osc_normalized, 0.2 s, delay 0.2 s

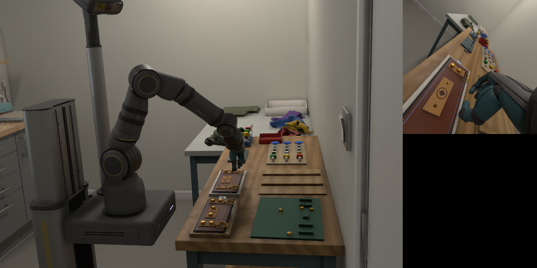R 391 260 55, 1 0 -100, 25 97 0, 10, tips 15 24 91, 14 55 92, 5 37 62. Base. Camera 585 -1309 546, -19 96 -22, 98 19 -6

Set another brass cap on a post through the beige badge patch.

[0.140, -0.240, -0.002, 0.000, 0.000, 0.000, 0.75, 0.000, 0.000, 0.000, 0.000, 0.000, 0.000, 0.000, 0.000, 0.000, 0.000, 0.000, 0.000]
